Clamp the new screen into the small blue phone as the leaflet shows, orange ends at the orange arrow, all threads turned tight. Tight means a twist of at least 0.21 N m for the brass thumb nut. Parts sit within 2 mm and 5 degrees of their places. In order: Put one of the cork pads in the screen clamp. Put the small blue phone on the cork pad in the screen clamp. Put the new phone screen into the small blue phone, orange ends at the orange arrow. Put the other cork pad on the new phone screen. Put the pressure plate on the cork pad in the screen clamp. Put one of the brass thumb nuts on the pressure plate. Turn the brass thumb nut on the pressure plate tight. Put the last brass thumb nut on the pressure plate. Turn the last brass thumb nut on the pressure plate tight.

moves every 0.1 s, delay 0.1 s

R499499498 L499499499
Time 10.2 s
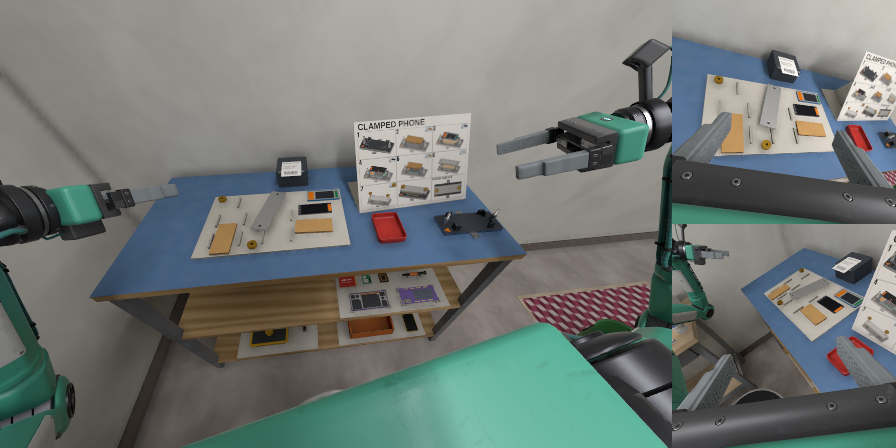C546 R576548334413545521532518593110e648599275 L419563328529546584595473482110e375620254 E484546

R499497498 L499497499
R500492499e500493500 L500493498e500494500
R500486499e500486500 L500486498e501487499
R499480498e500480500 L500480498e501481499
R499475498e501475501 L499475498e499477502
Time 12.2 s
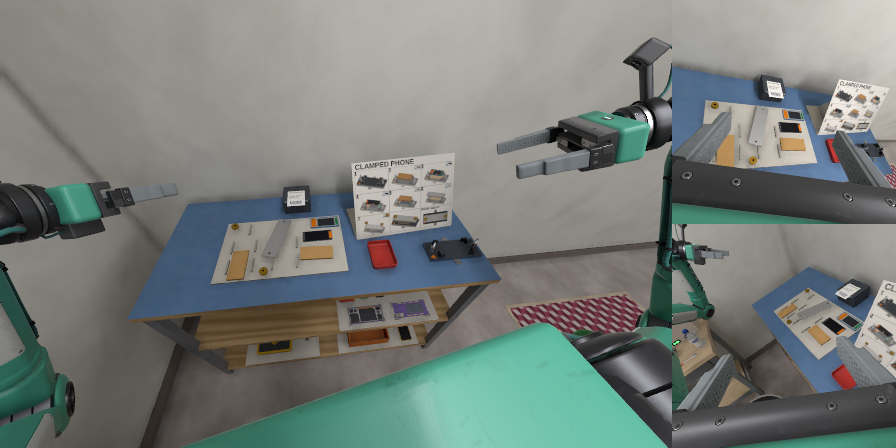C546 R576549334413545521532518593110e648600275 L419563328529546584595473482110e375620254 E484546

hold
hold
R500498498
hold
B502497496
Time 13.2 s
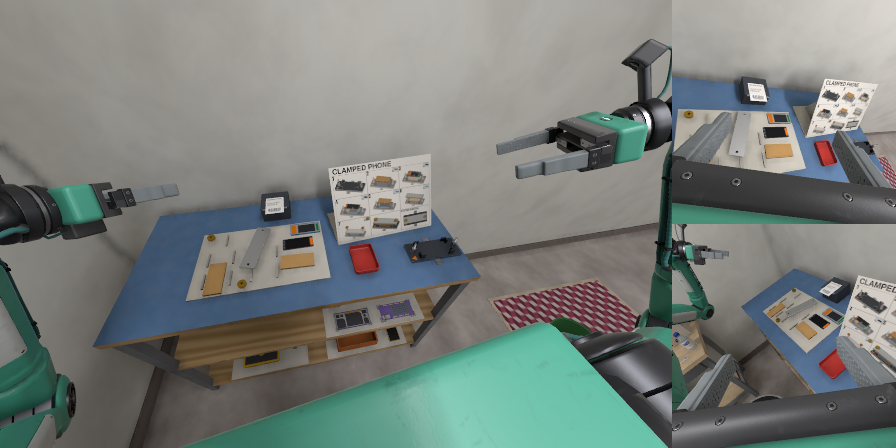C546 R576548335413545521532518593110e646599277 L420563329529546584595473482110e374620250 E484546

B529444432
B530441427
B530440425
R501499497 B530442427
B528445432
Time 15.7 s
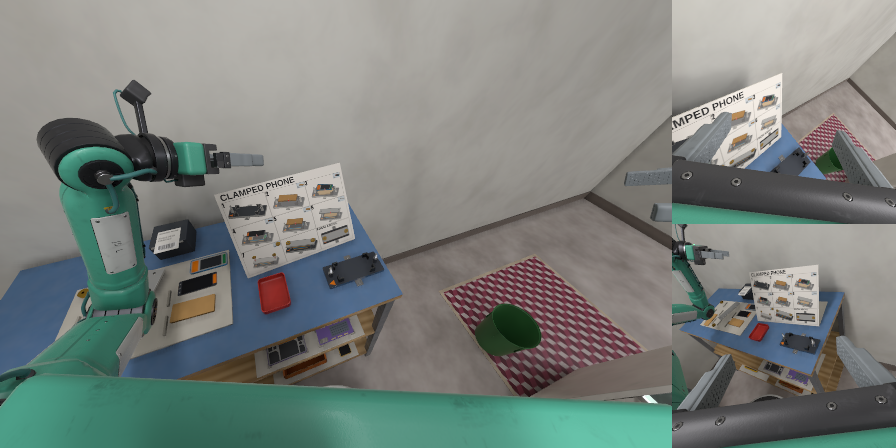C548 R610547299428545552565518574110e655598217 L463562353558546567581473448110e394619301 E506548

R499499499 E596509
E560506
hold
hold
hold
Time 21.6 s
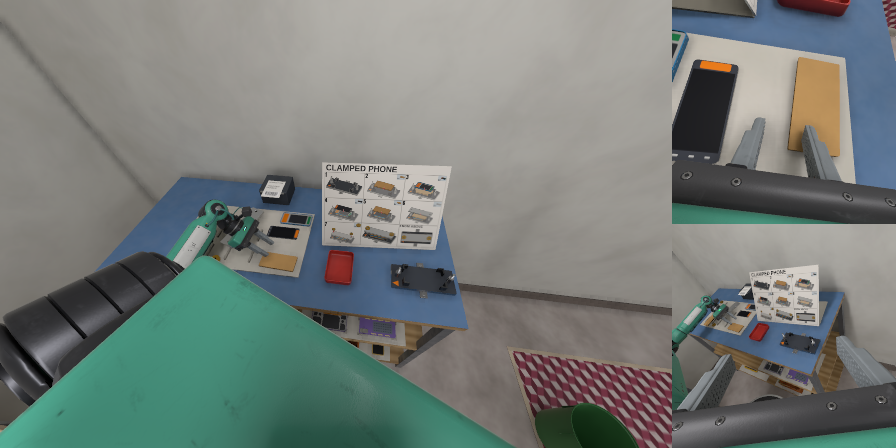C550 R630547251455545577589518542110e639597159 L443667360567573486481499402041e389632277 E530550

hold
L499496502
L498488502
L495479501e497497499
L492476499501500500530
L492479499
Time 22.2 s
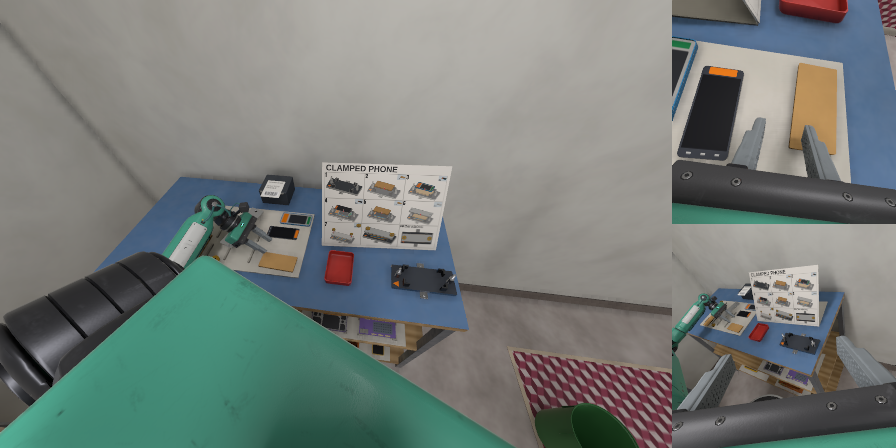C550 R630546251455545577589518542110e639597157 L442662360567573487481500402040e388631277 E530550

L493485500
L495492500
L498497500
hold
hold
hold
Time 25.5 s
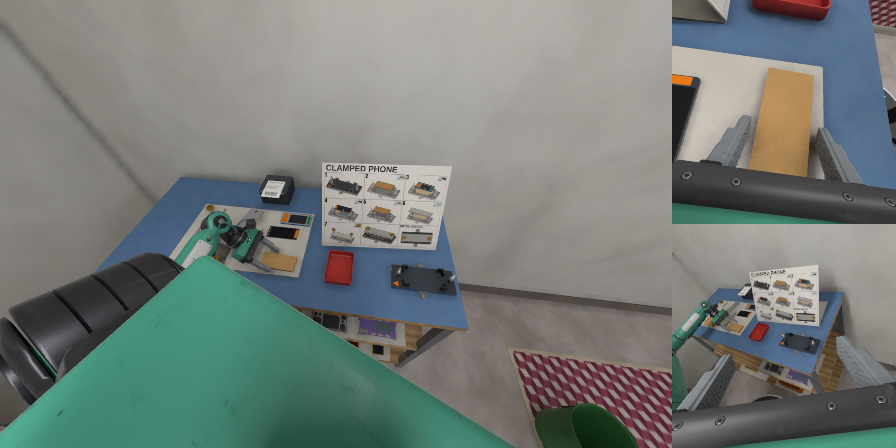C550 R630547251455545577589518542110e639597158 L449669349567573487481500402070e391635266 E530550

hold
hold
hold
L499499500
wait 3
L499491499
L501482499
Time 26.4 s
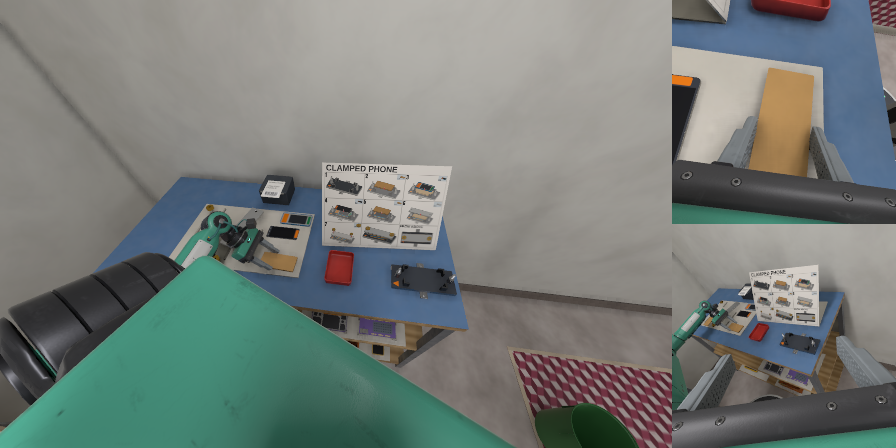C550 R630547251455545577589518542110e639597158 L449668349567573487481500402057e391635266 E530550

L508476498
L518475497
L531477495500499499500
L543481494e514510508
L552486492e520514510
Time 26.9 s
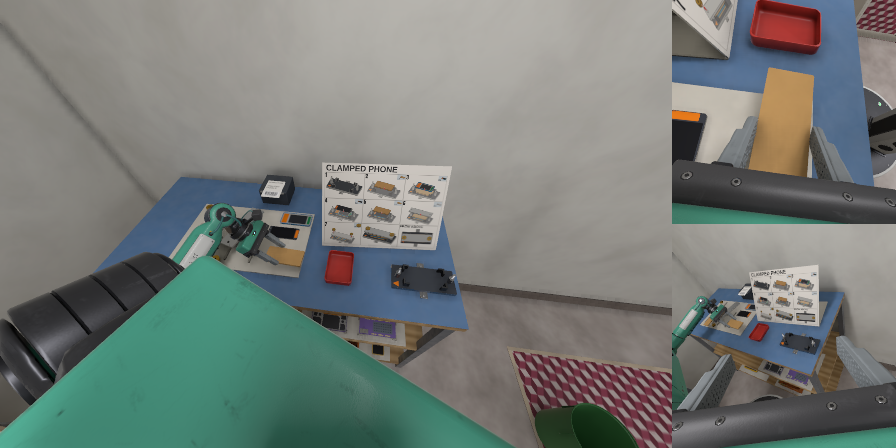C550 R630547251455545577589518542110e639597158 L459657347567573487482500402057e390634269 E530550

L557489492e524515513
L559492491501499499500e527516513
L559493491e529516514
L560494490e532516515
L559494491500499500500e536515516
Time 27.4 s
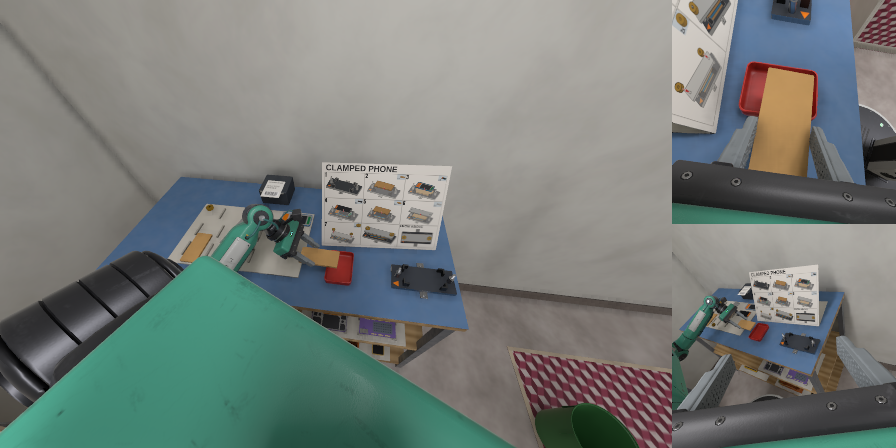C550 R630546251455545577589518542110e639597158 L489652343568573488482500402057e403642275 E530550

L559494491e539514515
L559493491500499499500e541513515
L559493491500499499500e543512514
L559494491e546510513
L558494491500499500500e547508511
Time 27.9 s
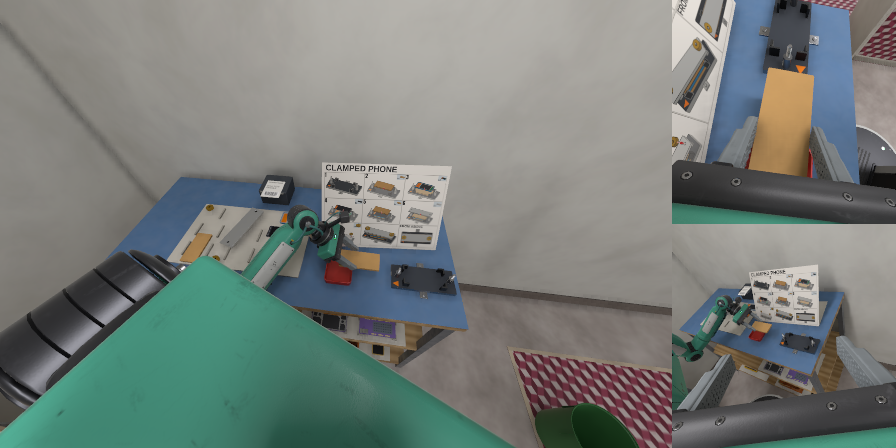C550 R630547251455545577589518542110e638597158 L521650338568573489484500401057e423649283 E530550

L556494491e546506509
L552496491501499499500e542504507
L547498492e538502505
L541501493e533501503
L535502494e529500502
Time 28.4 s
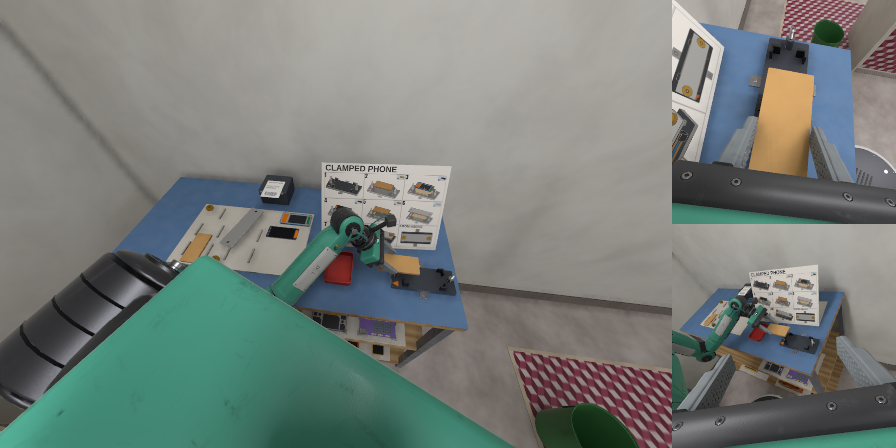C550 R630547251455545577589518542110e638597158 L549649334568573490485500401057e446652288 E530550

L529503495e524499501
L523503496
L517503497
L512503497
L505502499
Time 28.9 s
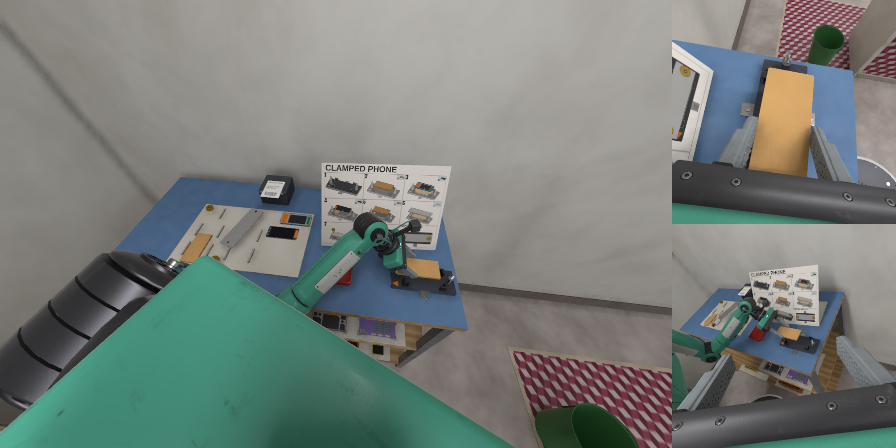C550 R630547251455545577589518542110e638597158 L562651332568572490485500401057e457651289 E530550

hold
hold
L499499499
L500499499
L505502500500499500500
L510505500
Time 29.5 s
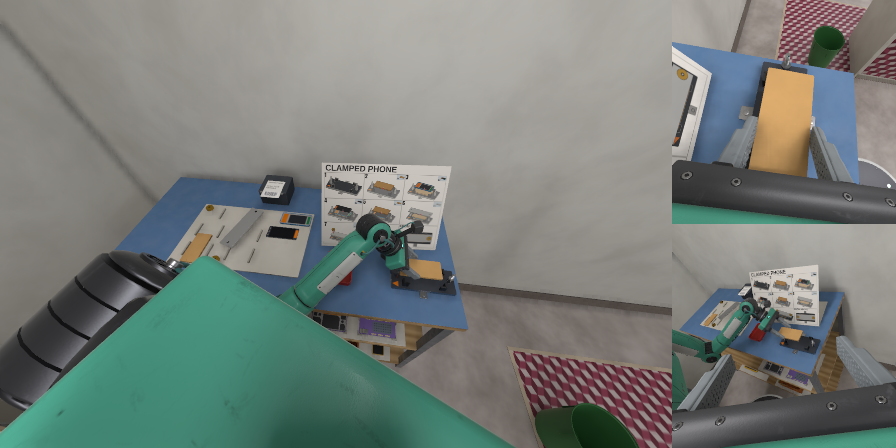C550 R630547251455545577589518542110e638597158 L563652332568572490485501401057e458651289 E530550

L513508500499499500500
L513509500
L509513500e509500497
L505515500500500501500e505501495
L502517499
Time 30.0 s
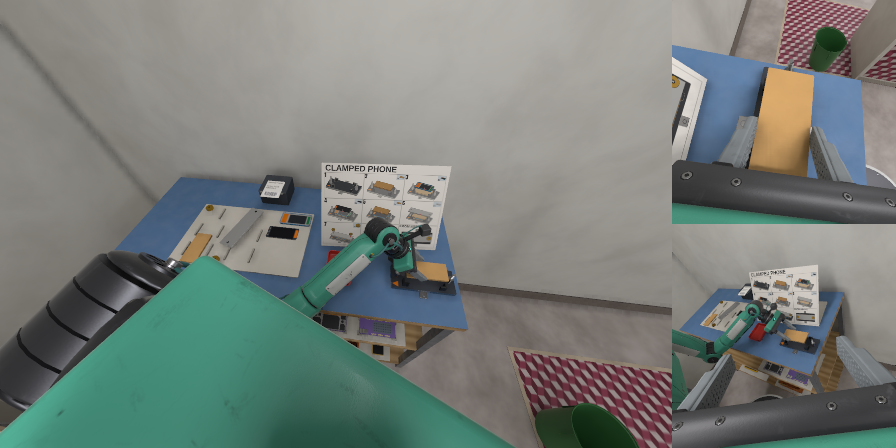C550 R630547251455545577589518542110e638597158 L569657332568573490487499401057e462651288 E530550

L500517499
L498517500
L498516500
L499513499
L499509499
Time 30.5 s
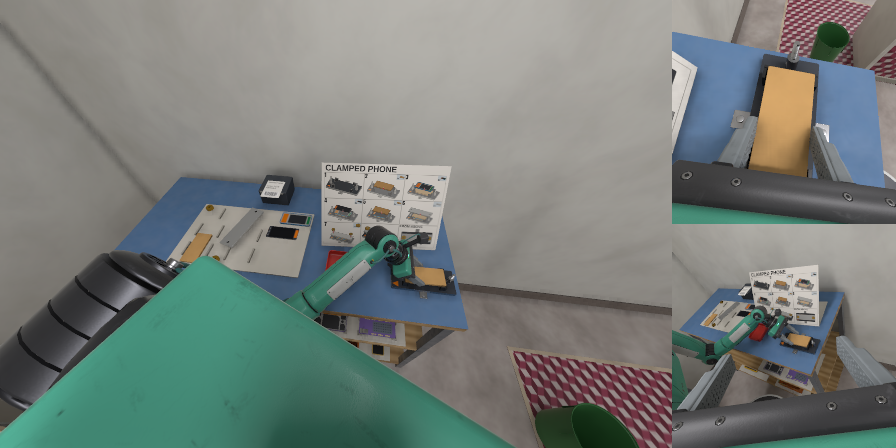C550 R630547251455545577589518542110e638597158 L570666332568573490487499401057e461652286 E530550

L499505499
L499502500500500499511
hold
hold
hold
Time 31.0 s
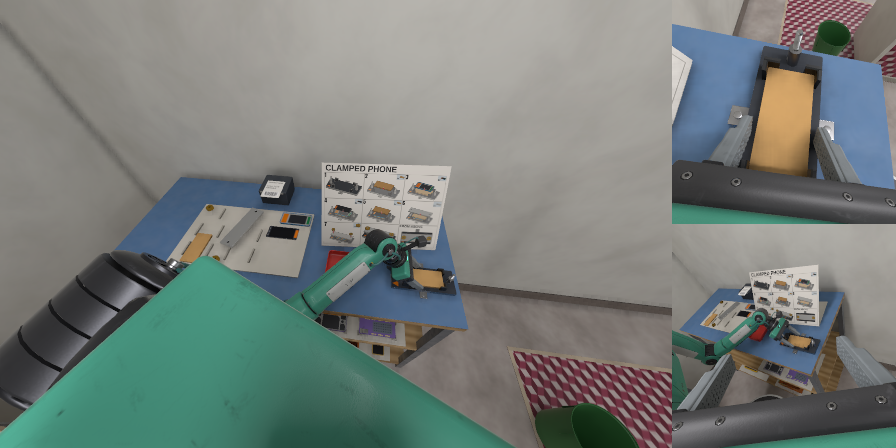C550 R630547251455545577589518542110e638597158 L570669332568573490487499401068e460652286 E530550

L499499499
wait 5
L498499500
hold
hold
hold
L498488500e505499500
L496476500
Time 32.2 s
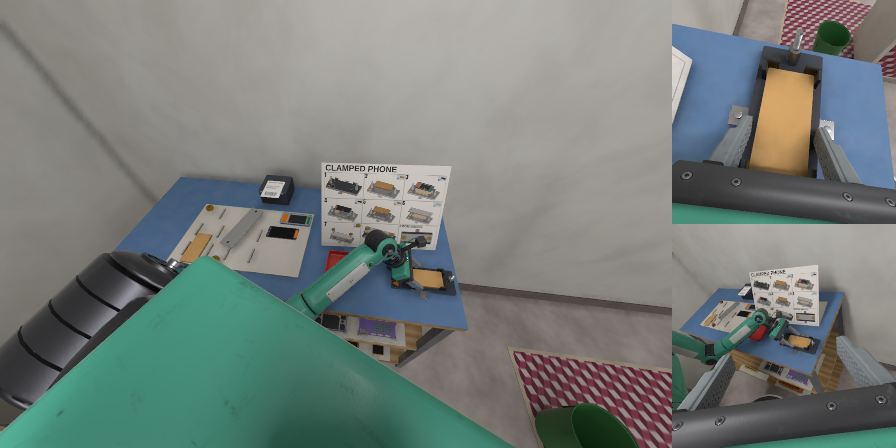C550 R630547251455545577589518542110e638597158 L570669332568573490487499401068e460652286 E530550

L490470501
L480472503
L466477506e482501504
L454483508500500499497e471502501
L444490510e461501498
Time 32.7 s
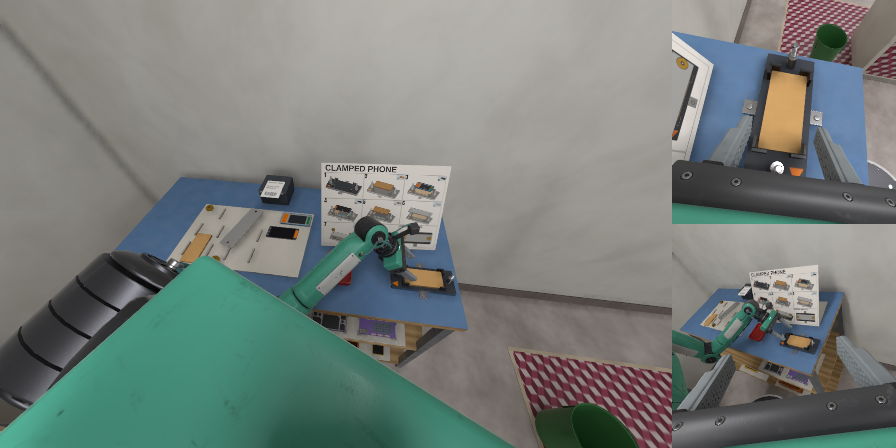C550 R630547251454545577589518542110e638597158 L557655334568572491487500401065e453652287 E530550

L439495511500500499500e454499497
L436498511499500499500e452498494
L436500511e451496493
L436500511500500499500e452493492
L436500512500500499500e453491490
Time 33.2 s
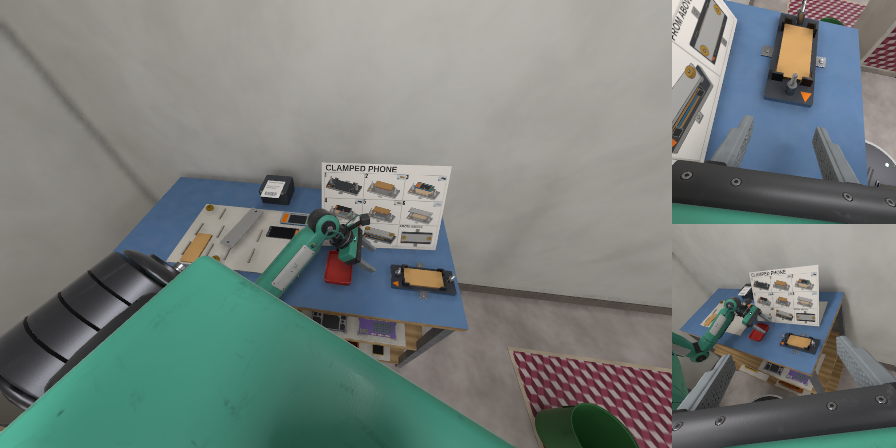C550 R630547251455545577589518542110e638597158 L528653339569571491487500401065e433651285 E530550

L436500514e456489491
L437500517500500499500e459487494
L440500523e465486499
L443500530500500499500e472486506
L448500537e479487514
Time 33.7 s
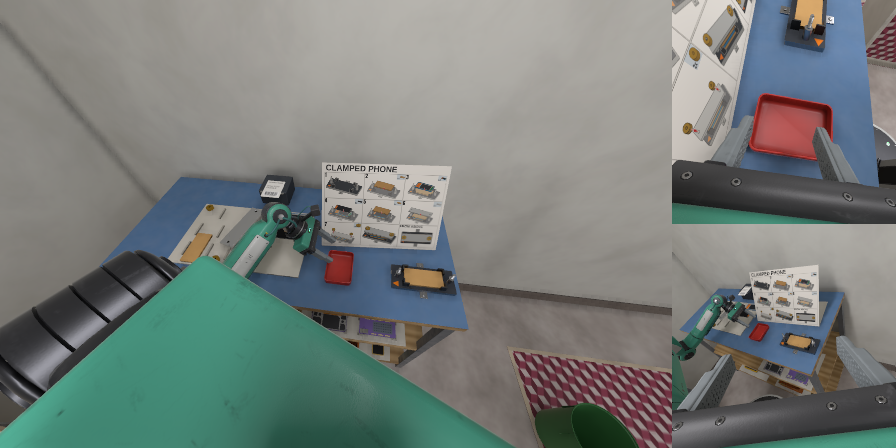C550 R630547251455545577589518542110e639597158 L497653349571570491487500401065e411645281 E530550

L453500543499500499500e484487521
L458499548e490487529
L461499550500500499500e494487532
L465501548e497487532
L468502545e498486531
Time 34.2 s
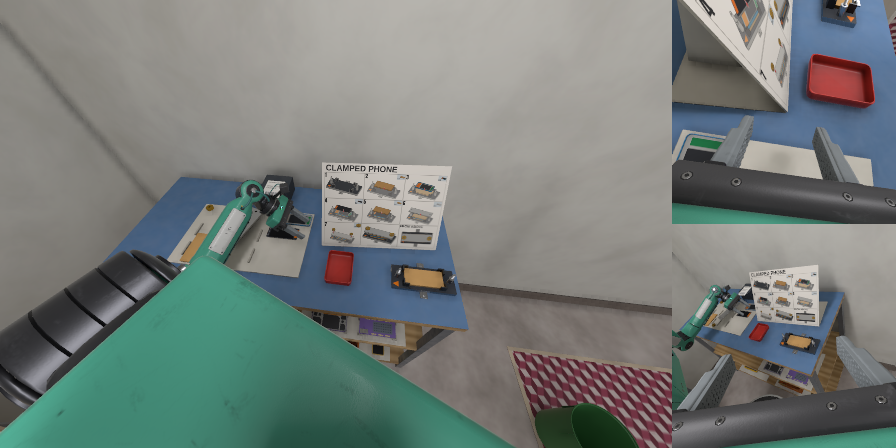C550 R630547251455545577589518542110e638597158 L474653373572568490487500401065e404638293 E530550

L471503540e500487529
L474504535500500500500
L479505529
L482505524
L487505518
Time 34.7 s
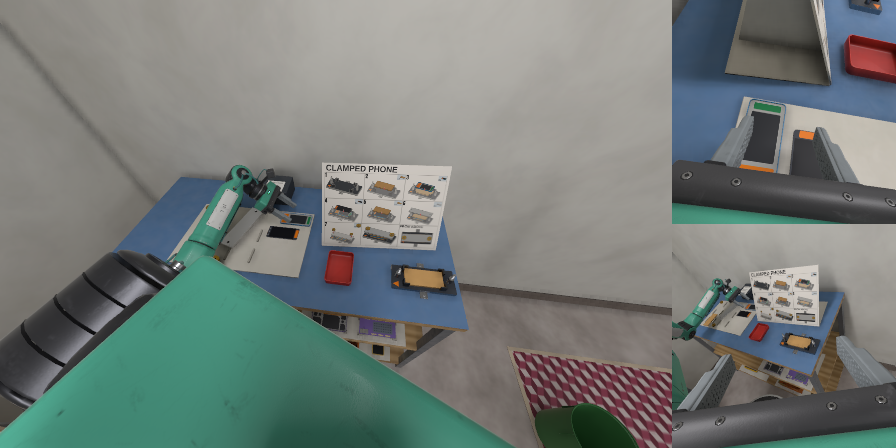C550 R630547251455545577589518542110e639597158 L461655392573568490487500401065e403631307 E530550

L490503513
L494501506
hold
hold
hold
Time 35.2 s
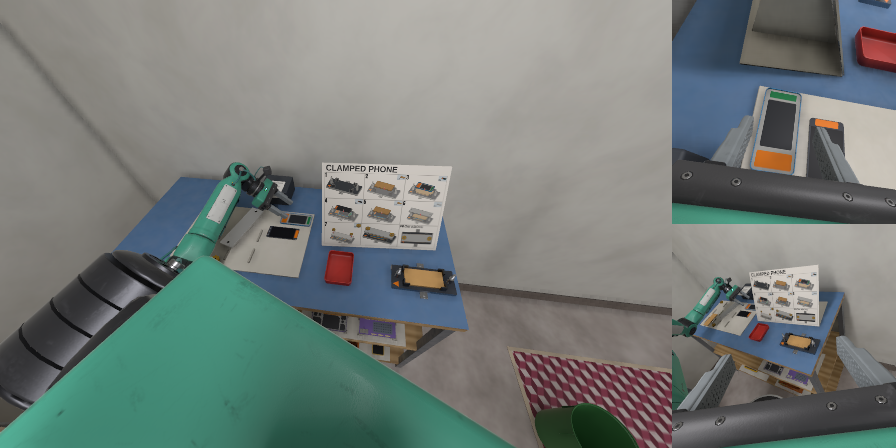C550 R630547251455545577589518542110e639597158 L457656397572568491487500401065e403629312 E530550

hold
hold
L500500499
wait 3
L503508500
L506516501500501499500e510506501
L507521500e512506501
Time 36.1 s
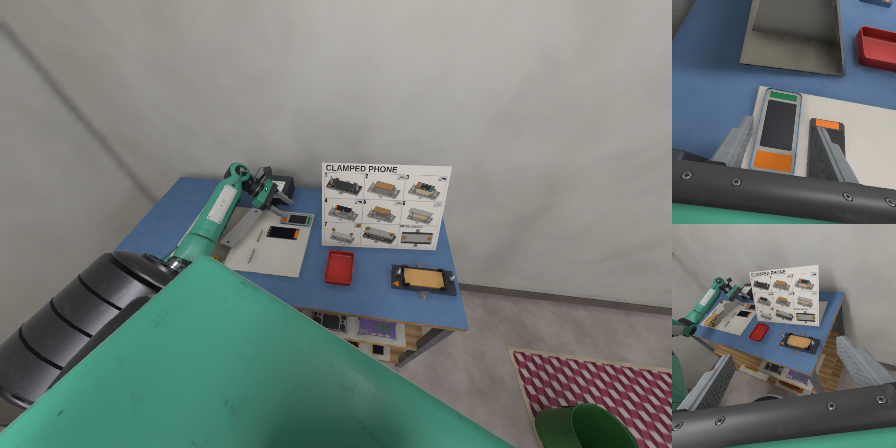C550 R630547251455545577589518542110e639597158 L458658397572569491487500401065e404629312 E530550

L505520500e509505501
L503517500
L501513499
L501513498
L501512498
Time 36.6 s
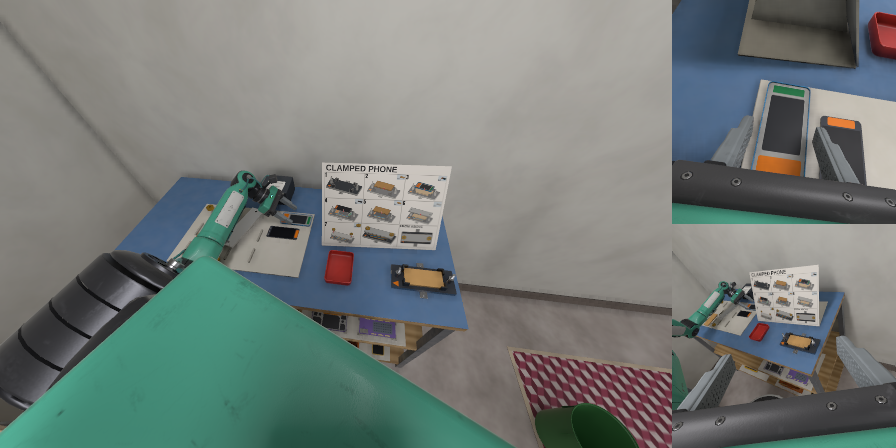C550 R630547251455545577589518542110e638597159 L460665399572569492487502401065e407631312 E530550

L502511497
L502511497496501498475
L502510496495501498500
hold
L502509496
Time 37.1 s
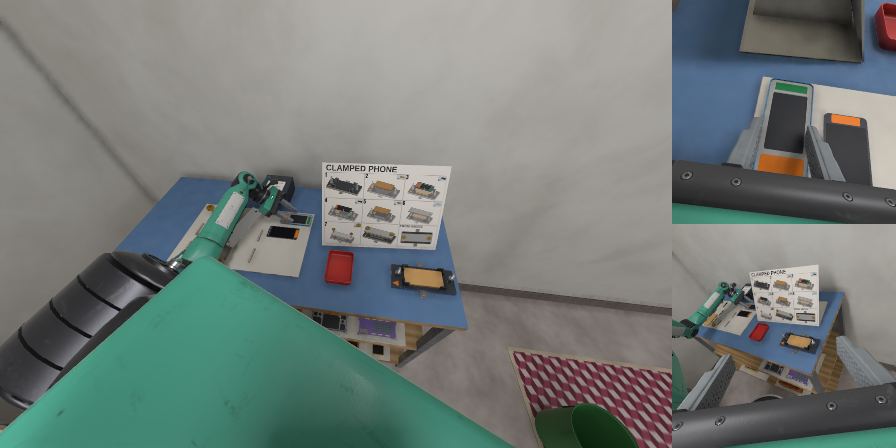C550 R630547251455545577589518542110e639597159 L460666400571570494487505401039e407631312 E530550

hold
hold
L502501497
L500493497
L497484498
L493477500497501497525
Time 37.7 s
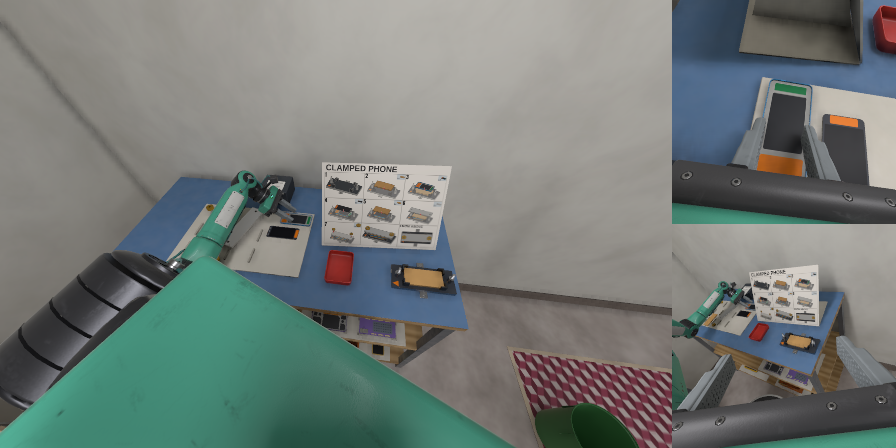C550 R630547251455545577589518542110e639597158 L460665399571570493487503401040e406631312 E530550

L491477501e498494505
L491484500499500499500
L495492499
hold
hold
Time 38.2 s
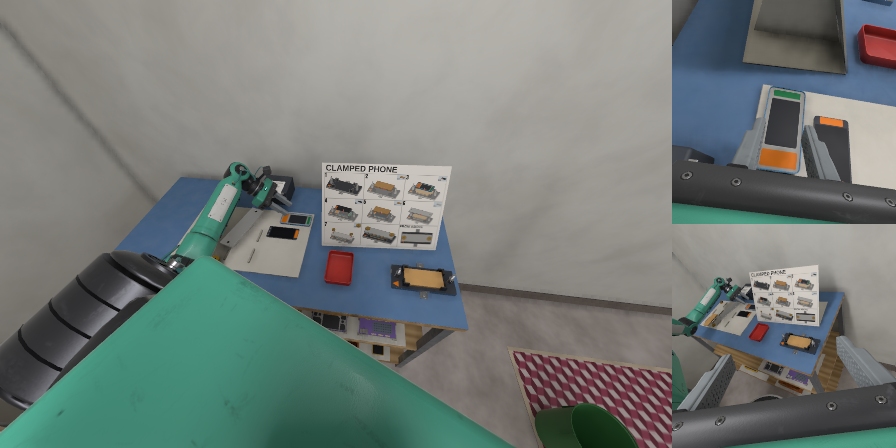C550 R630547251455545577589518542110e639597158 L456657399573568490486501401040e405629313 E530550

hold
L500499499
hold
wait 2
L503507499
L507515497
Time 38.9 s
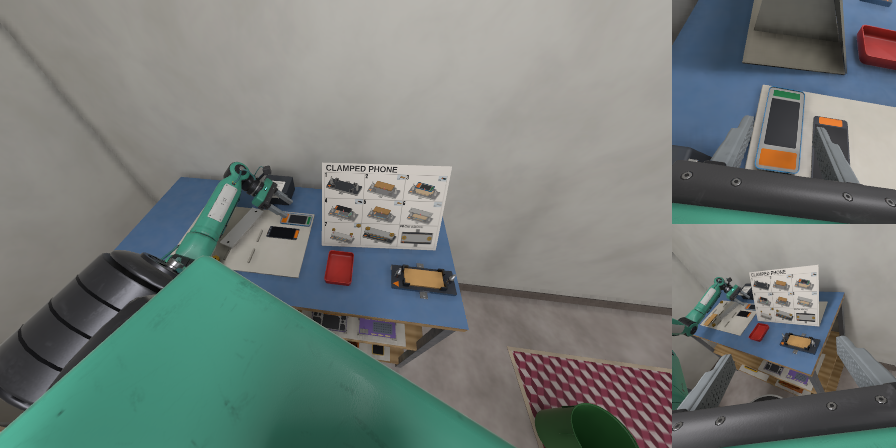C550 R630547251455545577589518542110e639597158 L457657399573568490486500401065e405629313 E530550

L508520496499500501500
L506520497
L504516499
L502512499
L501512498499501500500
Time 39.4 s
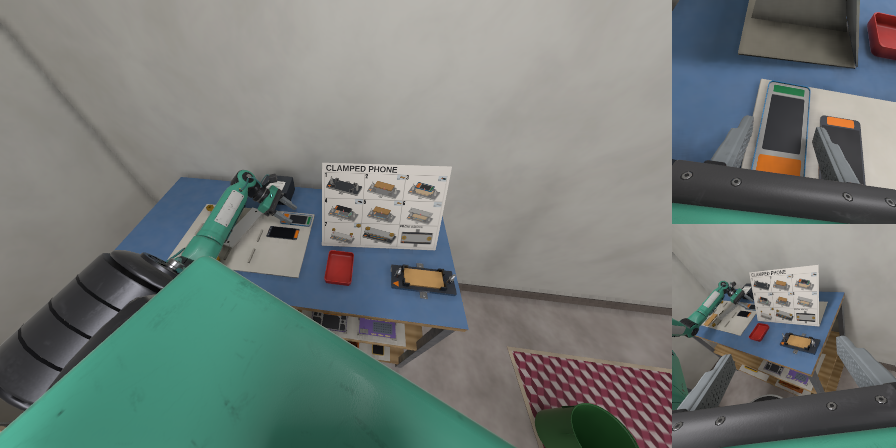C550 R630547251455545577589518542110e638597158 L459665399572569491487501401065e407630313 E530550

L501512497
hold
L502510497496501498475
hold
L502509496
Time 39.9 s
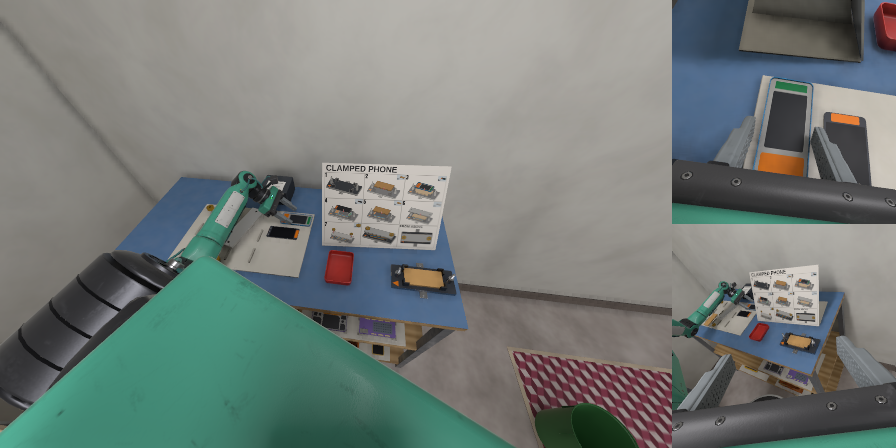C550 R630547251454545577589518542110e638597159 L459666400570571493486504401050e406631313 E530550

hold
hold
hold
L502501496e507502503
L500492497
L497484498
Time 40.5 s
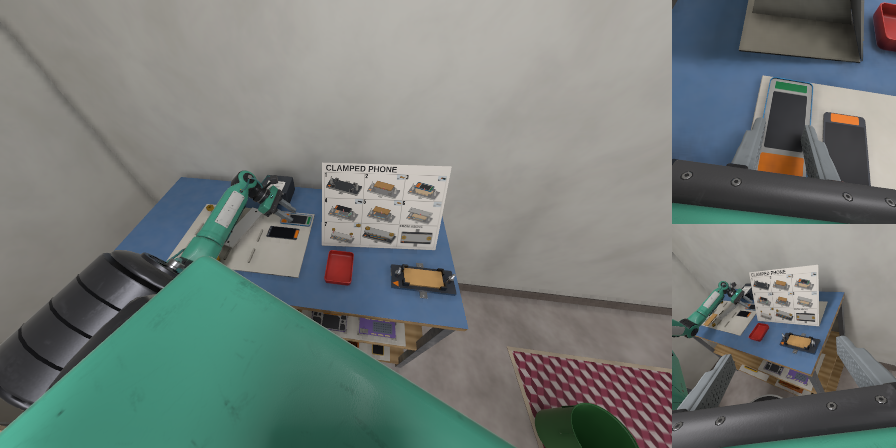C550 R630547251455545577589518542110e639597158 L459666399570571492486503401040e407631312 E530550

L493477500497500497525
L491478500
L492484500
L495491500
hold
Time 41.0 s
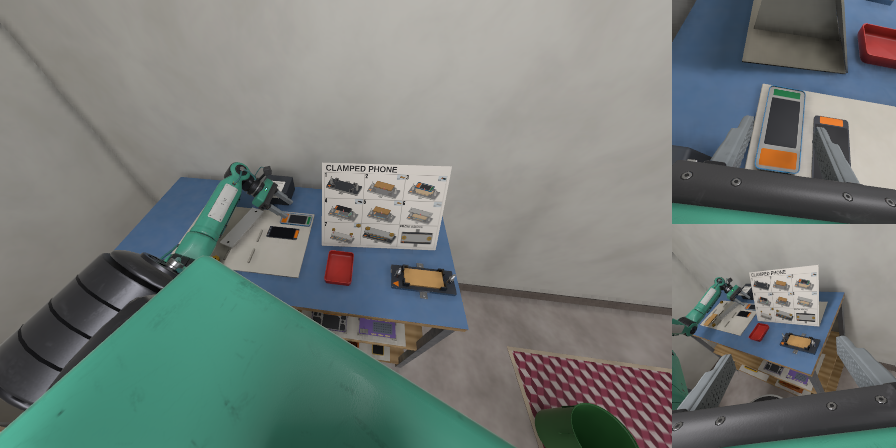C550 R630546251455545577589518542110e639597158 L456657399572568490486500401065e404628313 E530550

hold
hold
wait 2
L504508498
L508516496
L509520496e510508497
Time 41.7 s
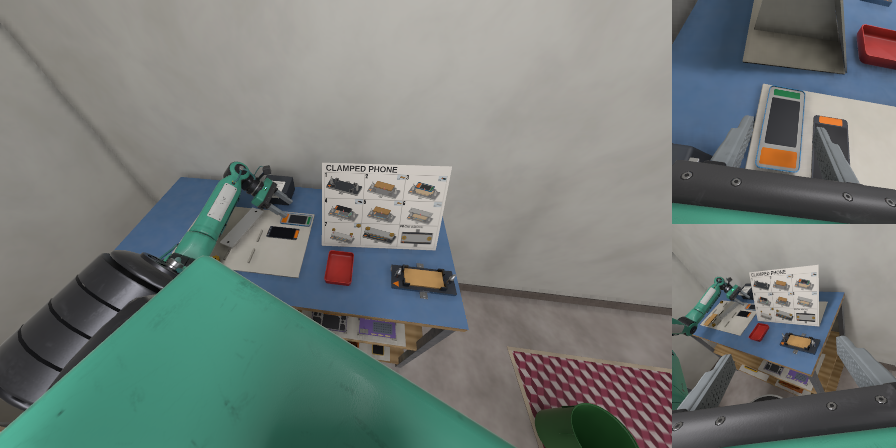C550 R630547251455545577589518542110e639597158 L457658399572568490486500401065e404628313 E530550

L507519497e510507498
L504516498e507505499
L501513498e504503500
L501513497499501500500
L501512497
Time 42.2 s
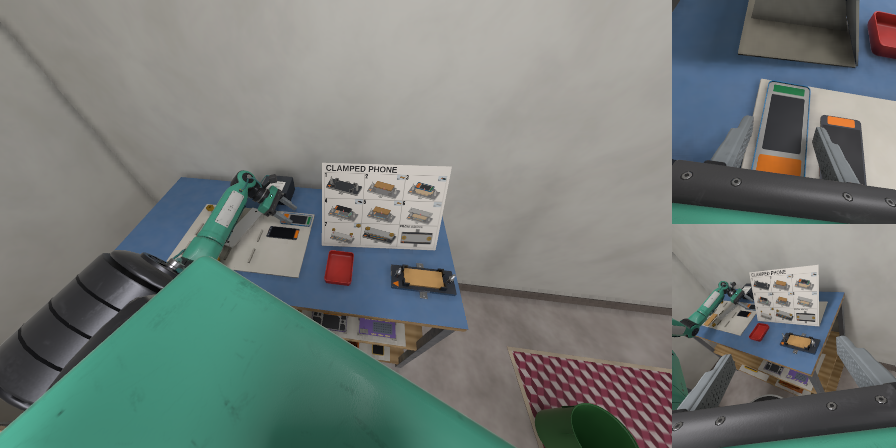C550 R630547251455545577589518542110e638598158 L459666399572569491486502401065e407631312 E530550

hold
L502511496496500499475
L502510496
hold
hold
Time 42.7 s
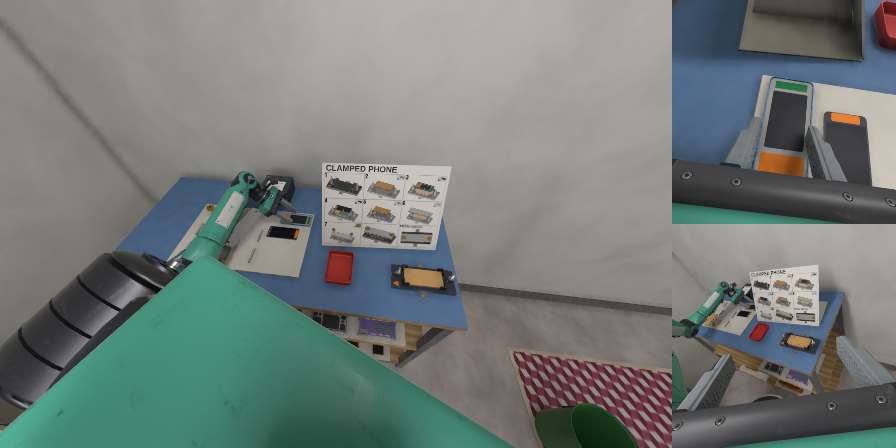C550 R630547251454545577589518542110e638597158 L459667399570571494486504401039e407631312 E530550

hold
hold
L501498497497500499526
L501488498499500501500
L504485498499500504500
L507486497499500507500
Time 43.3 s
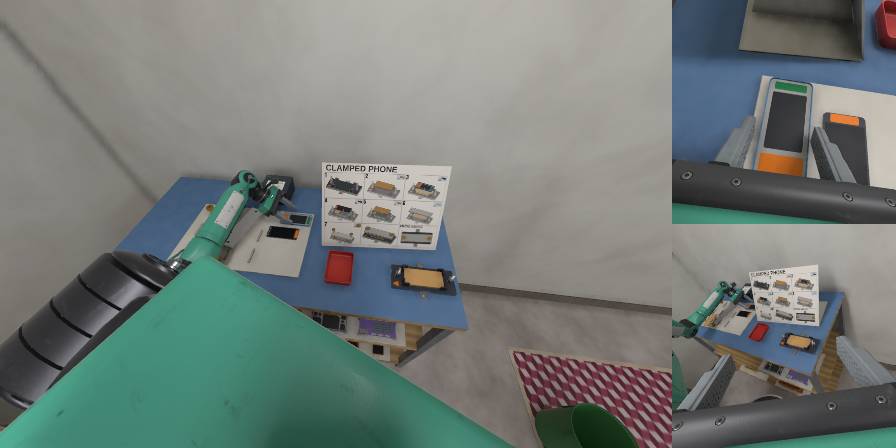C550 R630547251455545577589518542110e639597158 L460665398569572494486504401066e406631311 E530550

L509490496499500508500
L509492496499500508500
L507495497499500507500
L505497498499500505500
L502498499
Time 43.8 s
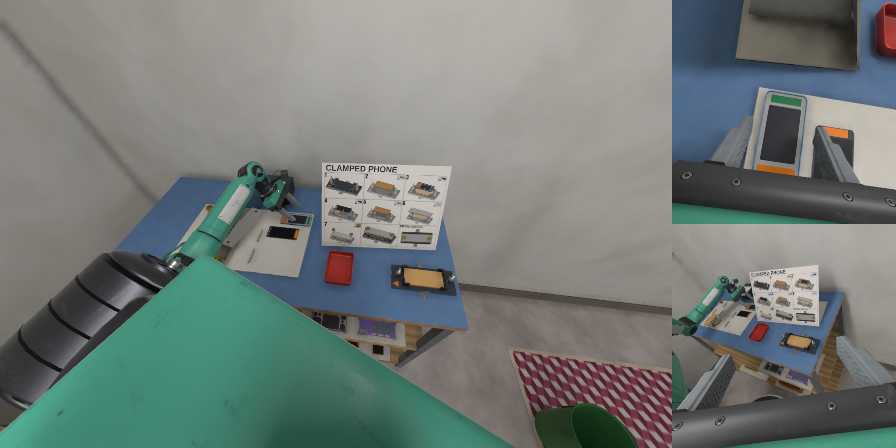C550 R630547251455545577589518542110e638597158 L464660397558581493486501401066e405628314 E530550

hold
hold
L501505499e506504500
L503511498
L504515498500501499500
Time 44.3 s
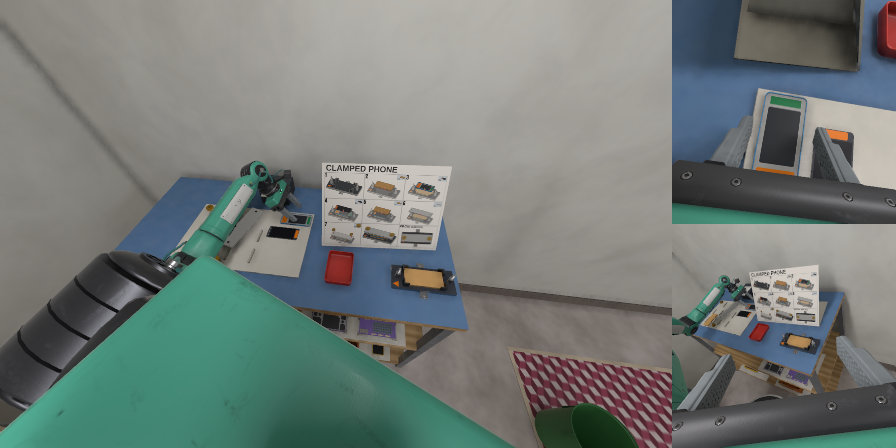C550 R630547251455545577589518542110e639597158 L465662397557582492486500401066e406628314 E530550

L503515499
L502512499
L500509499
L499506499
L500503499
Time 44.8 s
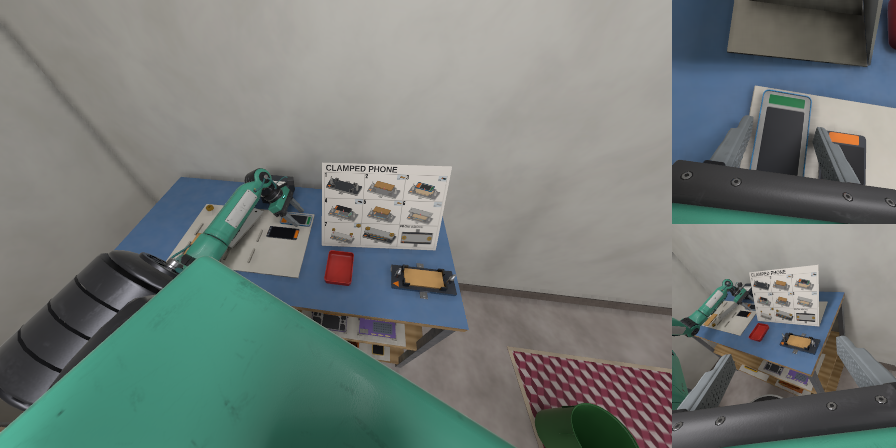C550 R630547251455545577589518542110e638597158 L466668397557582492485500401066e407630313 E530550

L500501499
hold
L499500499500500500474
hold
hold
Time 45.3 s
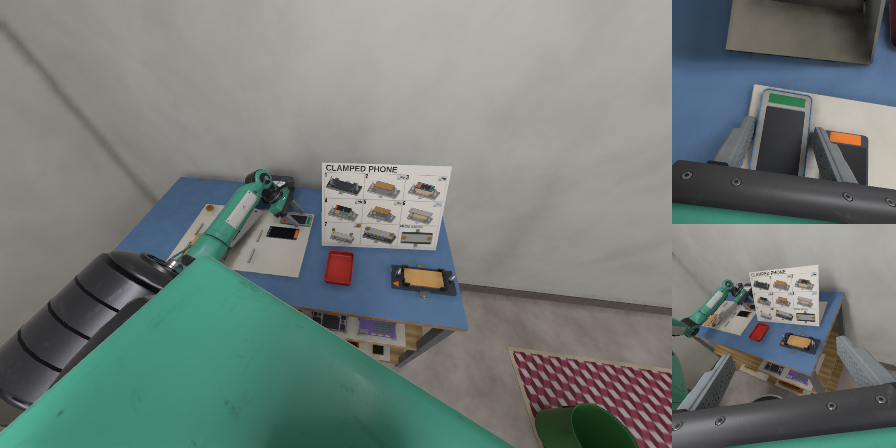C550 R630547251455545577589518542110e638597158 L466669397557582492485500401057e408630313 E530550

hold
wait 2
L499491499
L500482497
L502475490e495499497
L504472479e493502490
